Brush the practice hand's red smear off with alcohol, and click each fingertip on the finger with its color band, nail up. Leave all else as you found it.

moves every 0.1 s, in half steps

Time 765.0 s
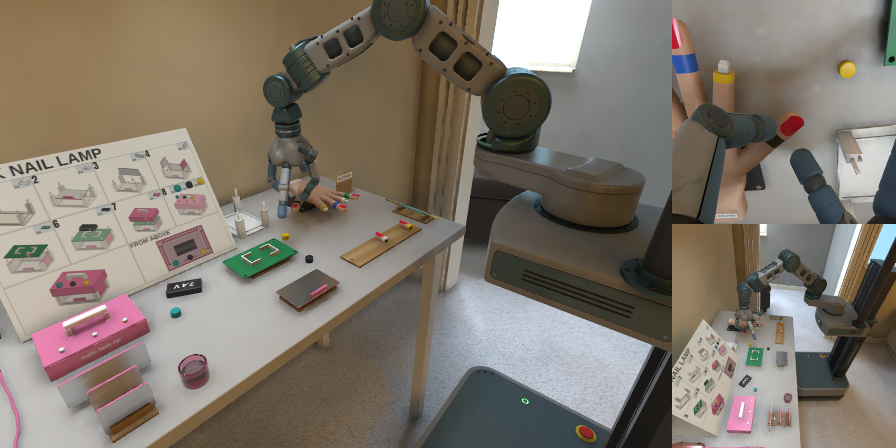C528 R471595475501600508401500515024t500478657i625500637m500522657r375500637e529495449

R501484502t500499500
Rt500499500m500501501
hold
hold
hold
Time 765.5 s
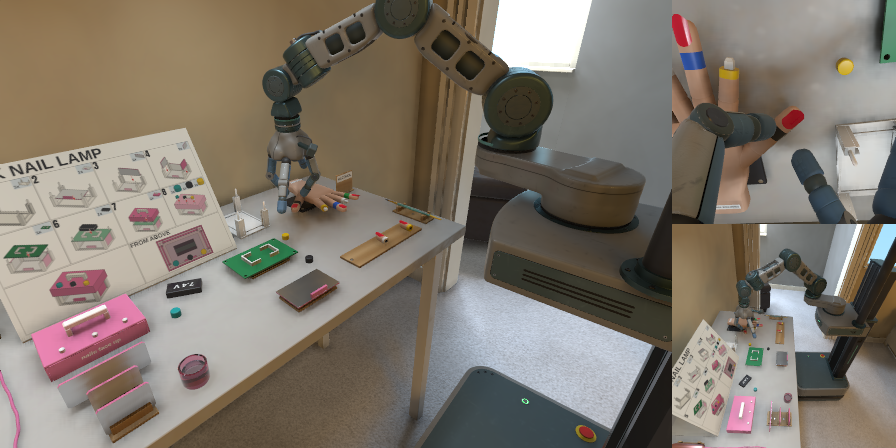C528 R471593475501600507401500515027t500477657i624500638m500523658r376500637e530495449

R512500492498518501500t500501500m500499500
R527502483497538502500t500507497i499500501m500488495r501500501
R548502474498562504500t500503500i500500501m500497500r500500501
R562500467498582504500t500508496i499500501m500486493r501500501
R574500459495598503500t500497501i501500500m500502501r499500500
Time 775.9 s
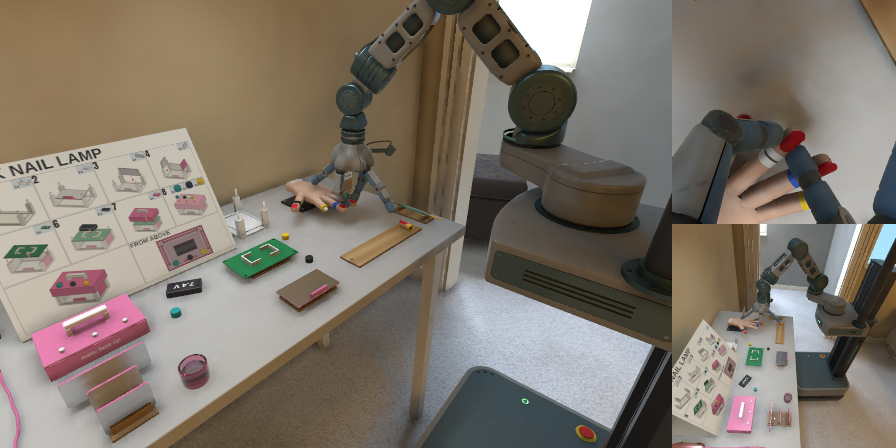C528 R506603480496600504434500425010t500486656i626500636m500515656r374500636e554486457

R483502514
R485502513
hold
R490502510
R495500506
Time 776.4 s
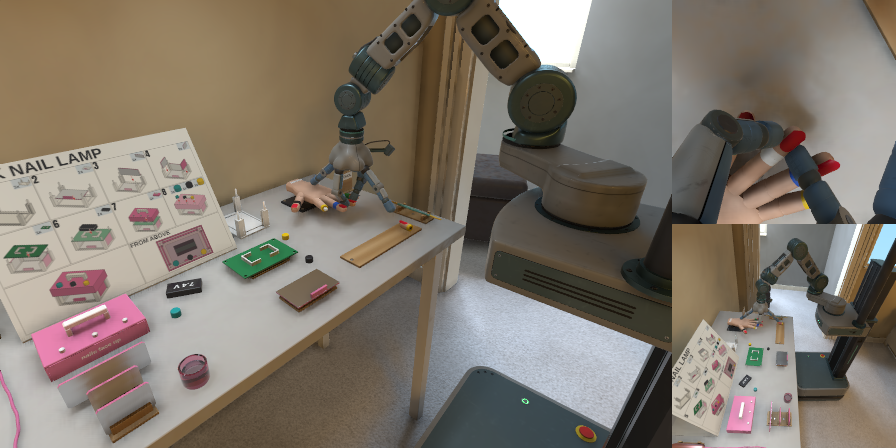C528 R506603480496600503434500424010t500486656i626500636m500515656r374500636e554486458

R499500503
R503498498
R503498498
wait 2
Rt500512494m500479488r499500499
Rt500501500m500501500r500500501
Rt500498500m500502500
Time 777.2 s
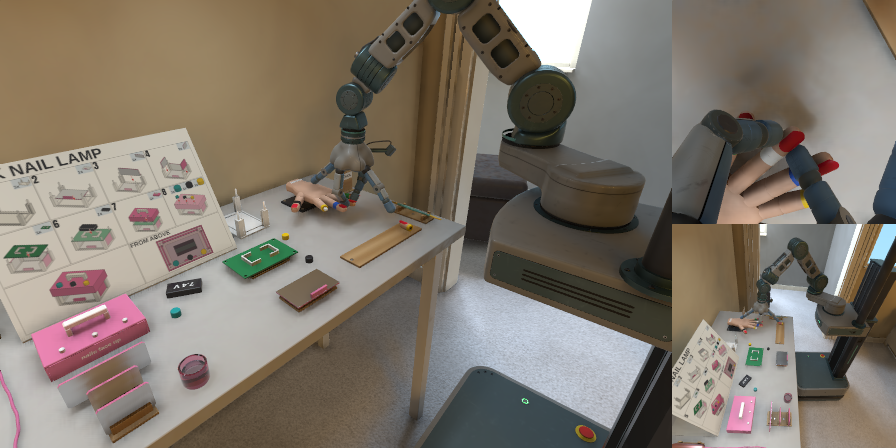C528 R506603480495600504434500425013t500485657i626500636m500517657r374500636e555485457

Rt500498499m500502499
hold
Rt500499500
R500498500
R500494500
R500482500
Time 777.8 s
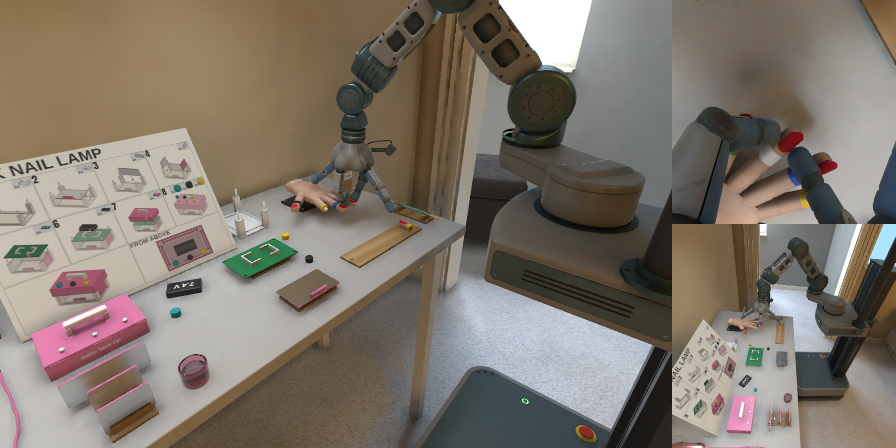C528 R506602480495600504434500425016t500483656i626500636m500518656r375500637e555485457

R500464500
R503456498500512500500t500499500i499500501m500501501
R511460495497530499500t500498501r501500501
R519472489496556501500m500502501
R530486484493582500500t500498501i499500501
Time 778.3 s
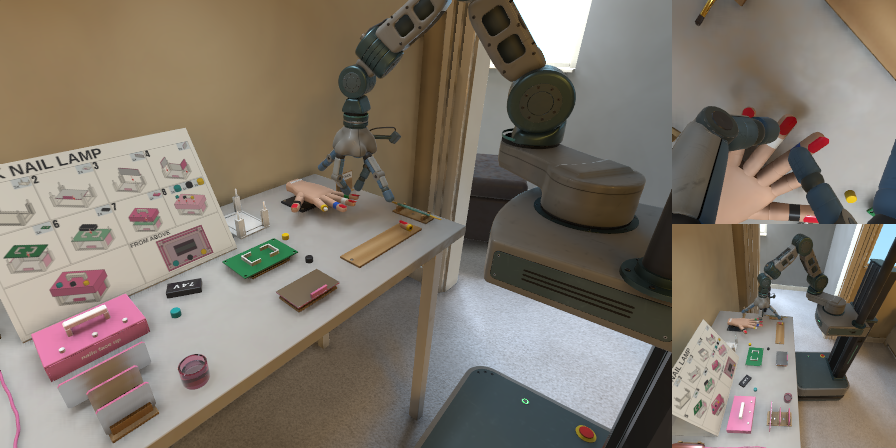C528 R509593479496600503419499441019t500481657i625500637m500519657r375500637e561480454

R534496479493598500500m500501501e523490494
R535502481494604499500
R538502481494604499500
R537502479493606497500
R536502478493606497500
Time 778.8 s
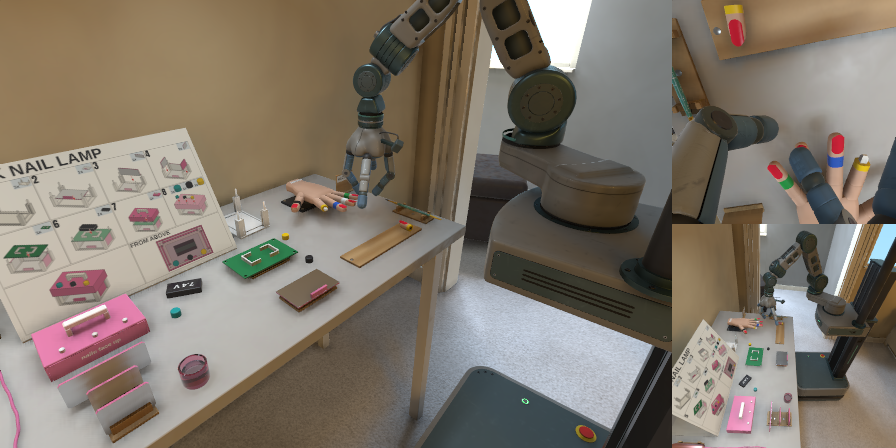C528 R518593474498600501405498530021t500480658i624500637m500520658r375500638e566477452

R537504479495606496500
R537502479497606495500
R537502479497606495500
R537502479498606497500
R537502479499606496500
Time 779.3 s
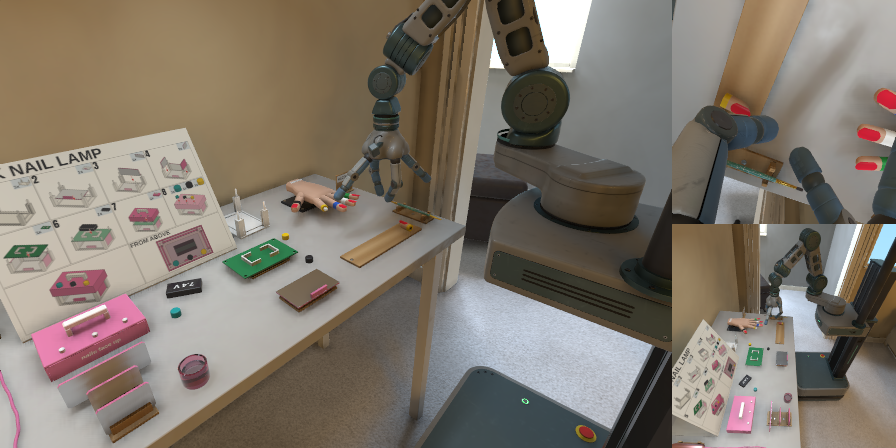C528 R528594468501600498471502596021t500480658i624500637m500520658r375500638e569473449

R536502478498606494500
R536504478498606494500e517494493
R535506481498602494500e522498500
R535508483500594493500e523502506
R526520485500574493500e511508512
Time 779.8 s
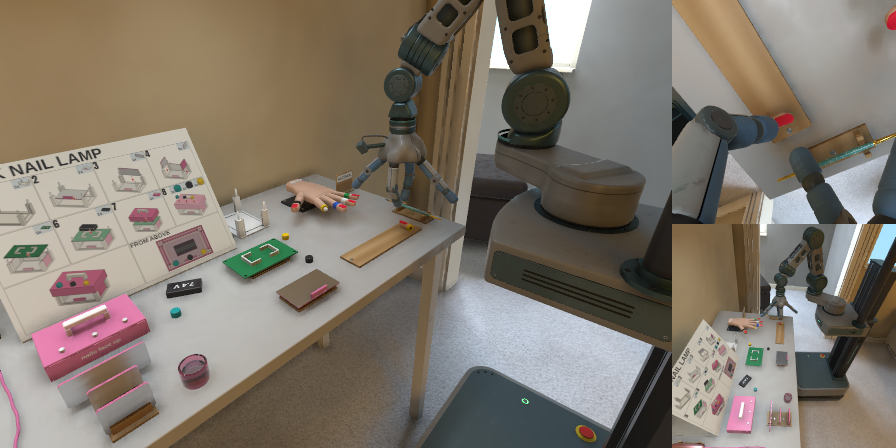C528 R537595463503600495560502580021t500480658i624500637m500520658r375500638e574472448

R518536490499548496500e490516517
R508544494499526498500e475518517
R503540498500510500500
R500526500
hold
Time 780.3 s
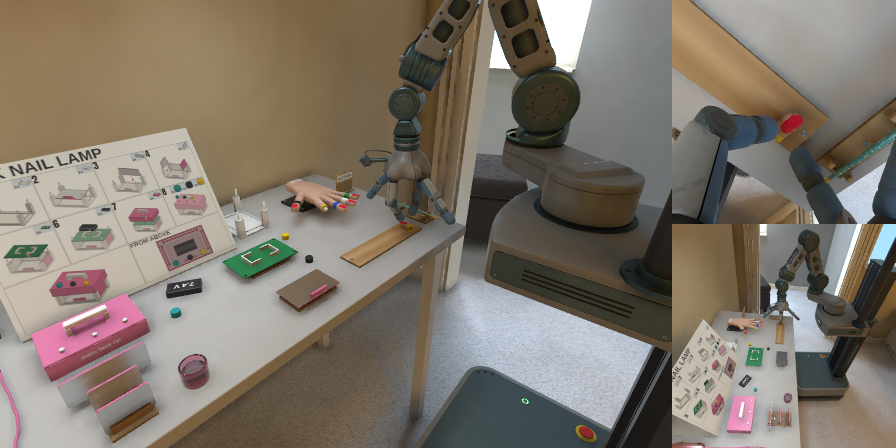C528 R540604461504600494578500563021t500480658i624500638m500520658r375500638e569476451

R500502500
hold
hold
R500506500
R500512500500502500500
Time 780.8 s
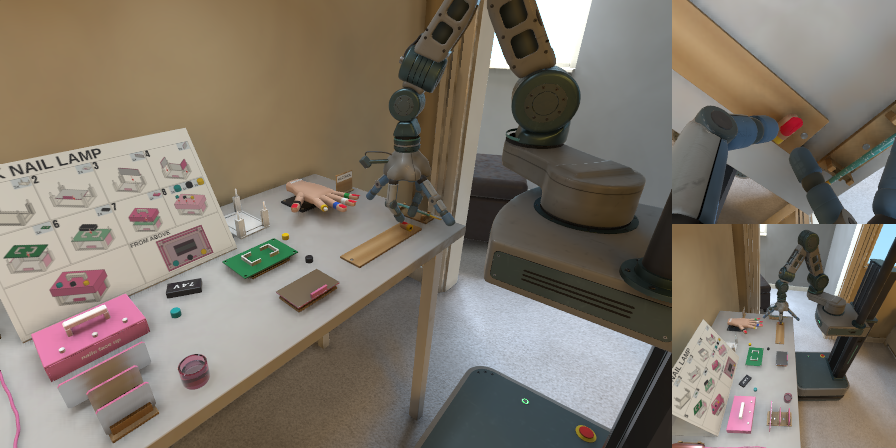C528 R540605461504600495577500563021t500480658i624500638m500520658r375500638e569476452

R500518500
R500520500
R500522500
R500520500
R500514500
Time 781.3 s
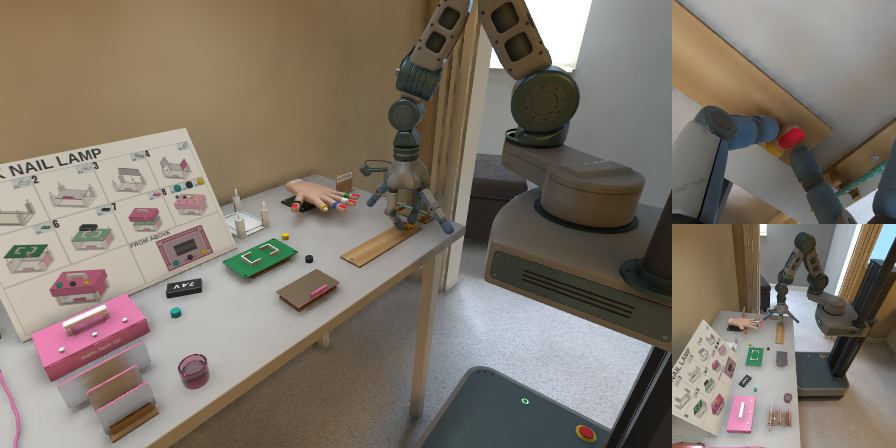C528 R540610461504600494578500563021t500480658i624500638m500520658r375500638e564479454

R500510500
hold
R500504500
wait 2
Rt500505500m500495500
hold
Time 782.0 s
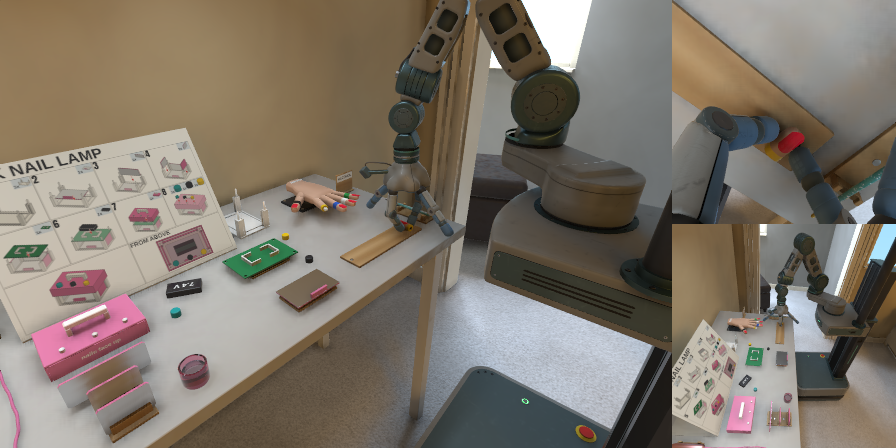C528 R540611461504600495578500563017t500482658i624500638m500518657r375500638e563480454

Rt500505500m500495500
Rt500501499m500498499
Rt500512493i499500502m500482489r502500502
Rt500523485i496500503m500466476r505500505
Rt500529480i493500506m500458466r507500506
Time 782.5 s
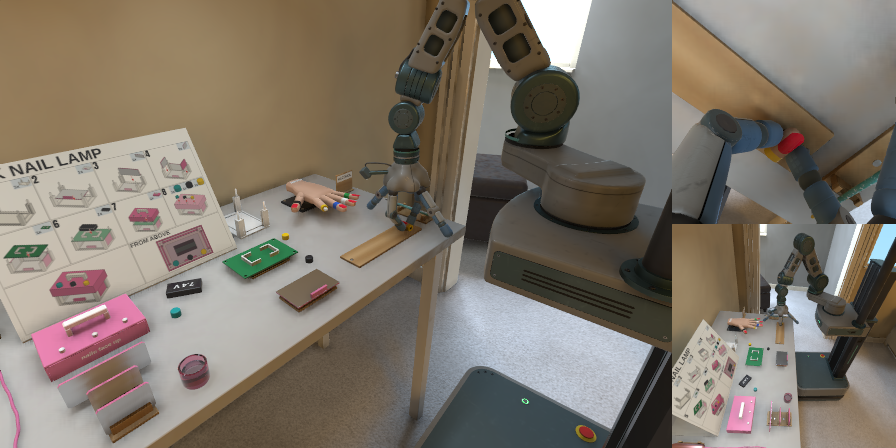C528 R540611461504600495578500563010t500486656i622500640m500515656r378500640e563480454

Rr508500506
Rt500527482i493500505r507500505
Ri493500505r507500505
Ri493500505r507500505
Ri493500505r507500505
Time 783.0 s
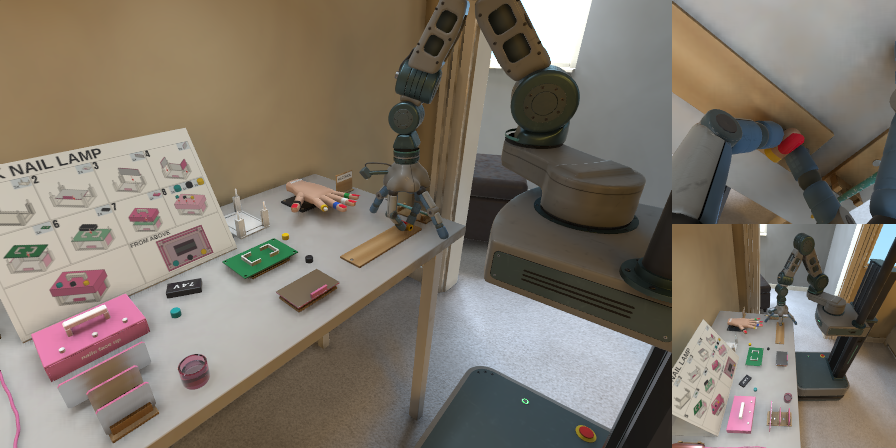C528 R540612461504600495578500563010t500486656i612500647m500515656r389500649e563480454

Ri493500505r507500505
Rt500525484i514500488r488500491
Ri515500488r488500491
Ri515500488
Ri507500494m500460467r491500492
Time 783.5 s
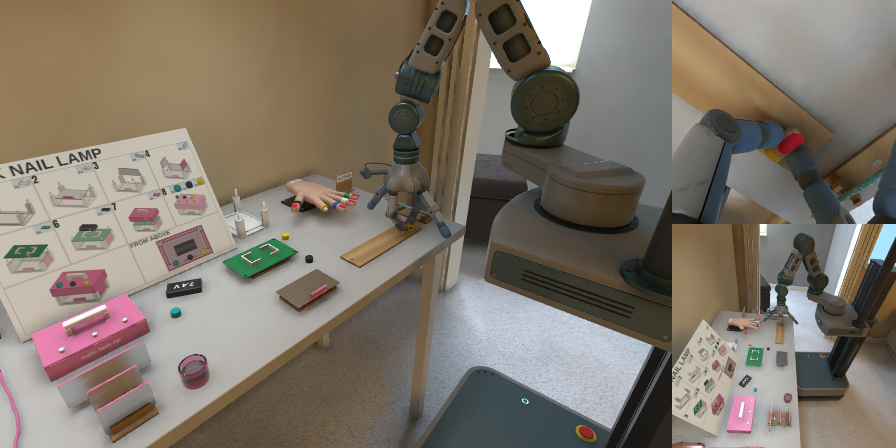C528 R540612461504600495578500563010t500486656i622500639m500515656r382500643e563480454

Rr492500493
hold
Ri501500499
hold
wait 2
R500490500
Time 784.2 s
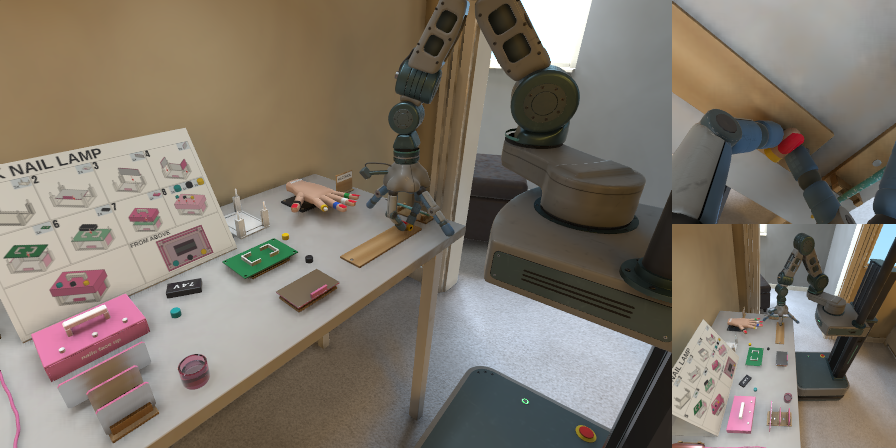C528 R540611461504600495578500563010t500486656i625500636m500515656r374500636e563480454

R500476500
R500460500
R497450499500498500500
R490450500500486500500
R481456496498470501500
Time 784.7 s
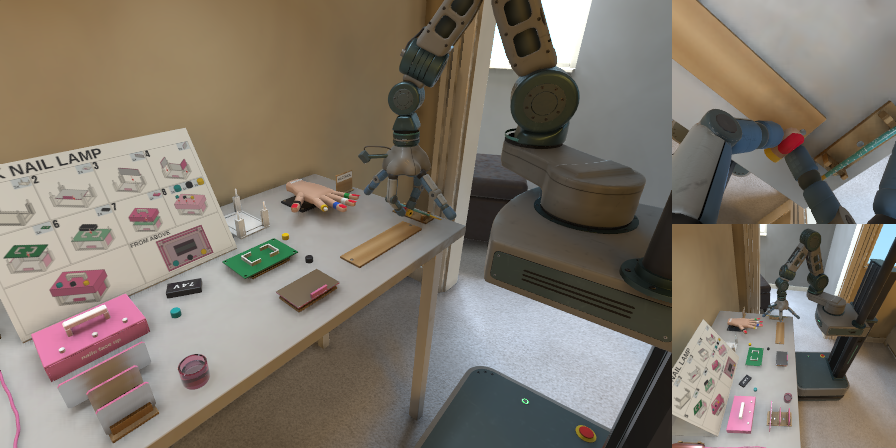C528 R539600461504600495573500568010t500486656i625500636m500515656r374500636e571475450

R465468495499446503500
R452480494501426504500
R444492493501410504500
R440498491501402504500
R440500491502398506500
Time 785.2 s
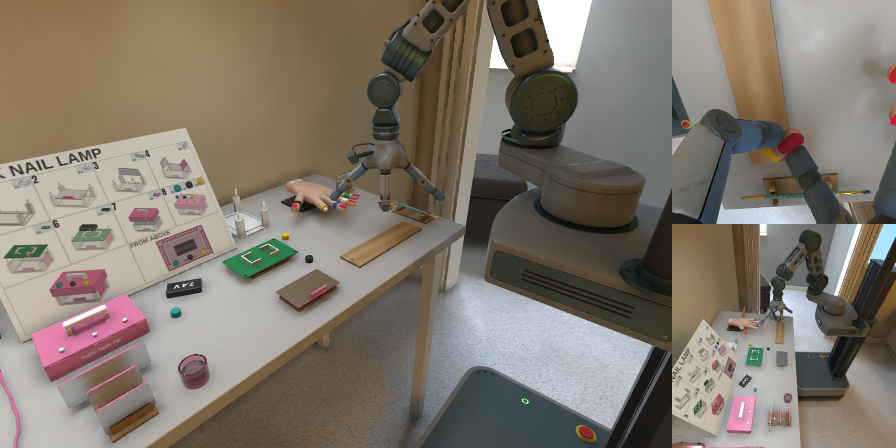C528 R527597459503600497516502599010t500486656i625500636m500515656r374500636e568475448

R442500489502396506500
R447500490501396504500
R449500489502396503500e477514494
R450500491504396502500e481516494
R454500493504398502500e477514494
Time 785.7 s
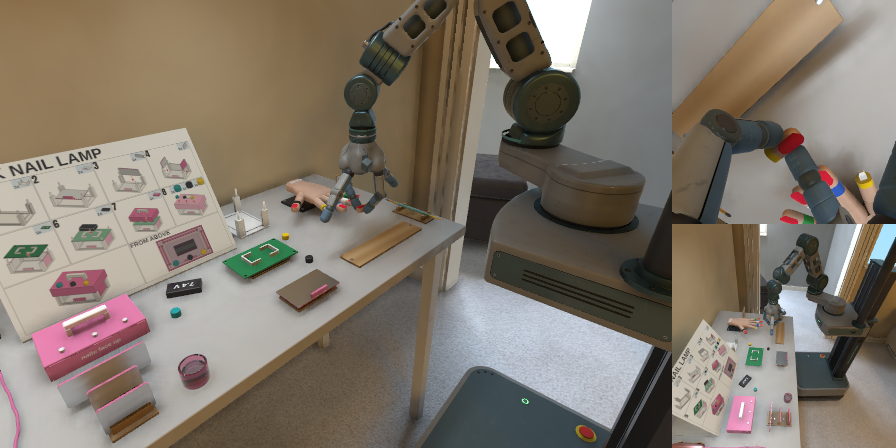C528 R511596457501600501422500563010t500486656i625500636m500515656r374500636e560479446

R456500496504398502500e477512494
R457502498506396501500
R460502501506398501500
R459502504504404499500
R464508511504418499500
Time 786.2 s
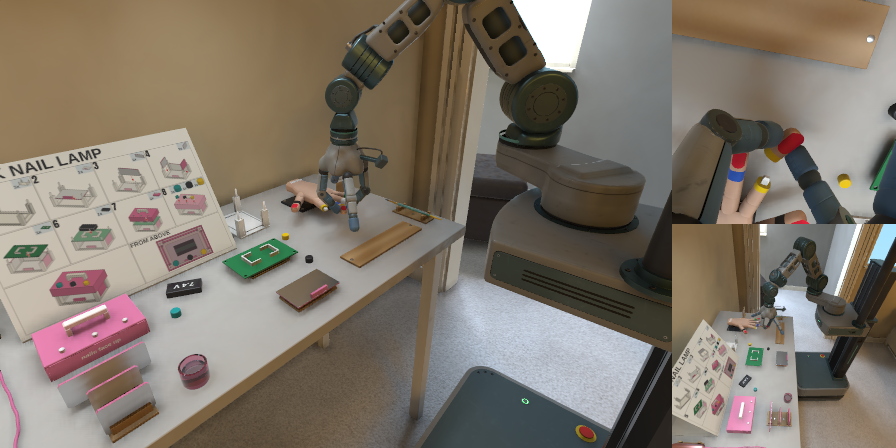C528 R501597457498600504401499485010t500486656i625500636m500515656r374500636e554482445

R470516516504436499500
R476522522504460499500
R481524525503480501500
R485522525
R489514522
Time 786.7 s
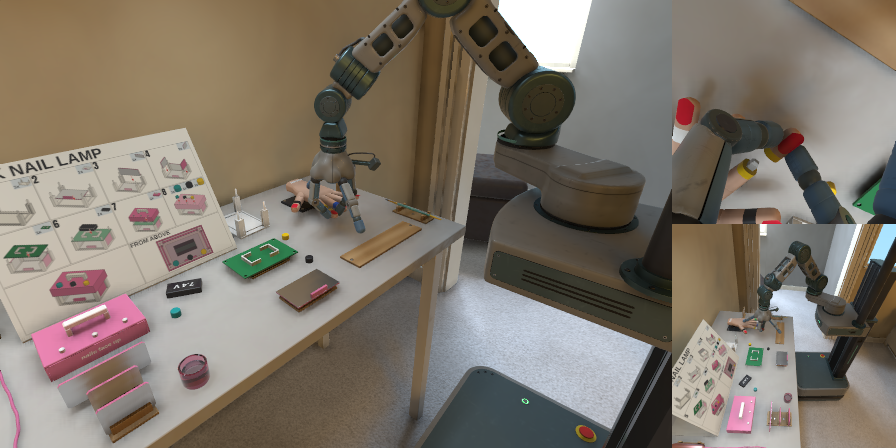C528 R495603463497600505412500453010t500486656i625500636m500515656r374500636e548487447

R491506516500500500500
R494502512
R497500507
hold
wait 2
R501500502
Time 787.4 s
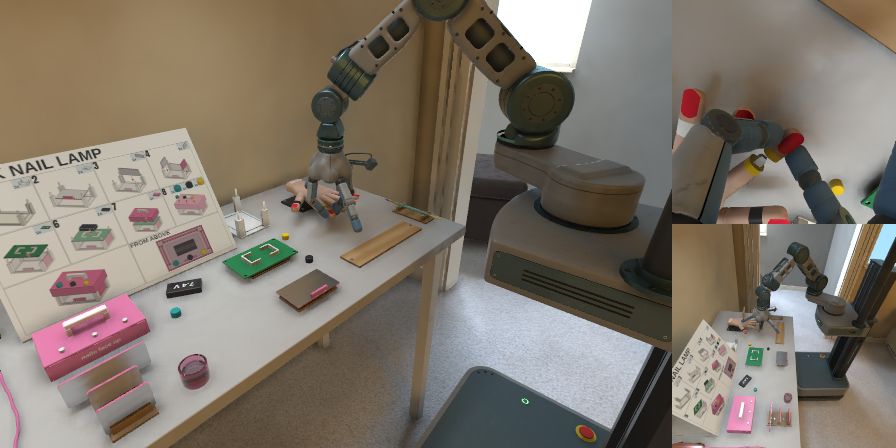C528 R493603465497600505412500453010t500486656i625500636m500515656r374500636e546488449

R501500504500502500500
R498500508500504500500
R497500509
R495500511
R494500512
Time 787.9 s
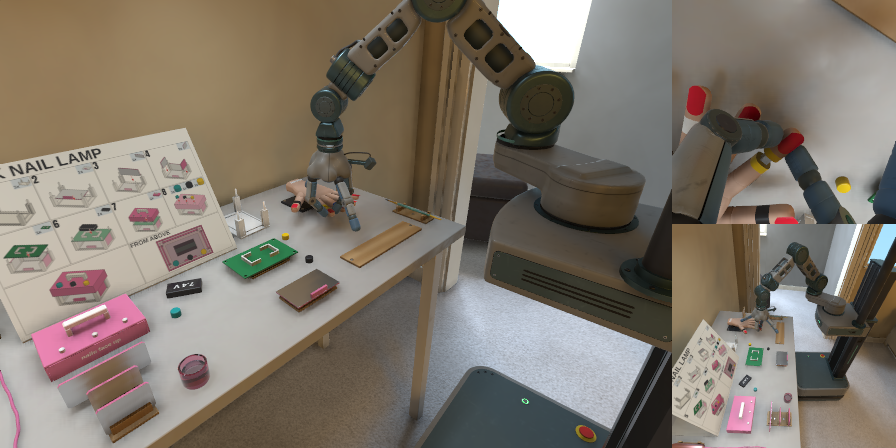C528 R493603467497600505411500454010t500486656i625500636m500515656r374500636e546489450

R495500511
R495500511
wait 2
R497500507
R498500508501502502500
hold
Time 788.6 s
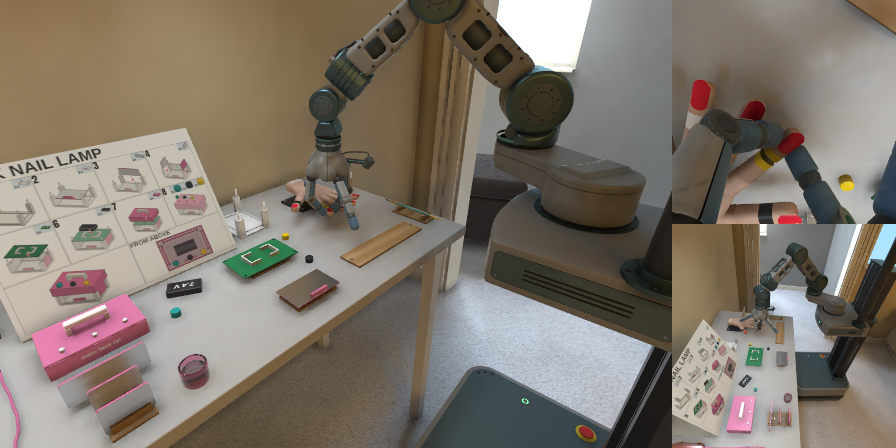C528 R492603468497600505411500454010t500486656i625500636m500515656r374500636e545489450

hold
R495502511
R494502516
R492502520
R490502521
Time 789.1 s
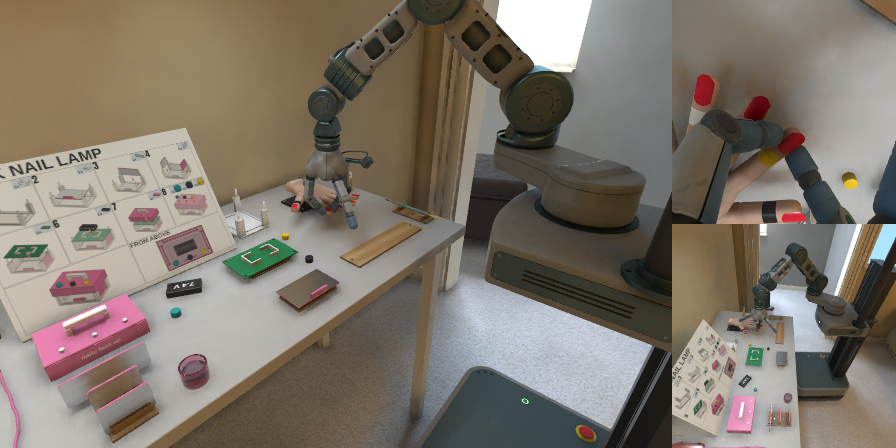C528 R492603469497600505411500454010t500486656i625500636m500515656r374500636e545490451

R493504517
hold
R495502513
R497500507
R501500502
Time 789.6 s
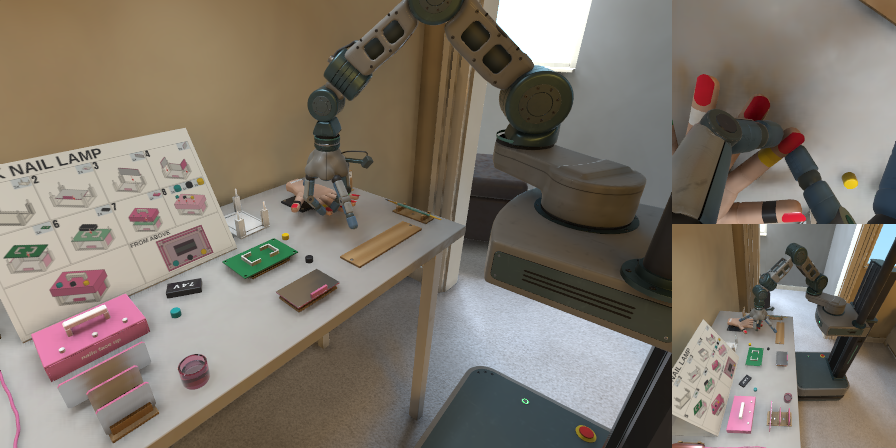C528 R492603469497600505411500454010t500486656i625500636m500515656r374500636e545490451

R503498498
R502498496
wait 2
Rt500513493m500477486r499500499
Rt500501500i499500500m500501500r500500501
R503500498t500498500i499500500m500502500
Rt500498500i501500499m500502500
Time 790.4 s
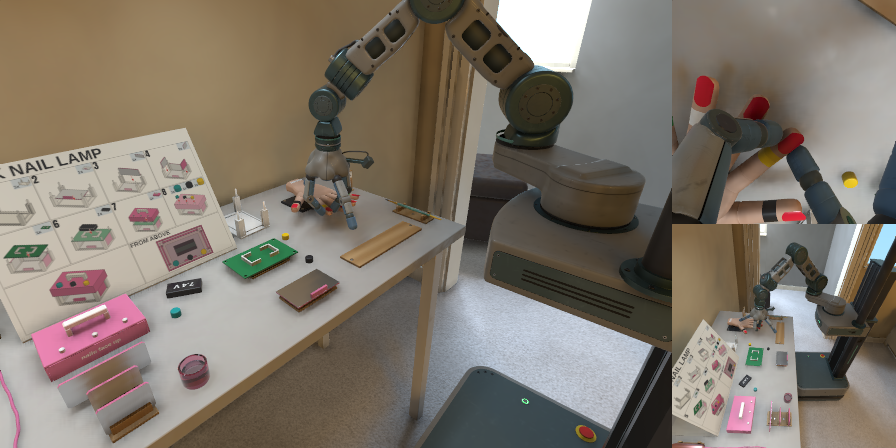C528 R492603469497600506411500455014t500485656i622500639m500517657r374500636e545489450

Rm500500499
hold
R503498498t500498500
R502496499
R502484499
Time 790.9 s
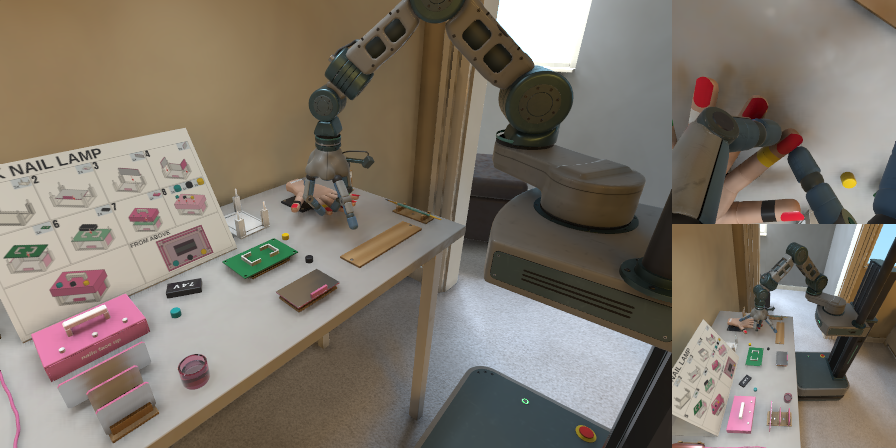C528 R492603468497600506411500455016t500483656i624500637m500518656r374500636e545489450

R500464500
R500454500i501500499
R500456500t500499501i501500500m500501501r501500501
R500468500t500498501m500502501
Rt500498501i499500501r502500501
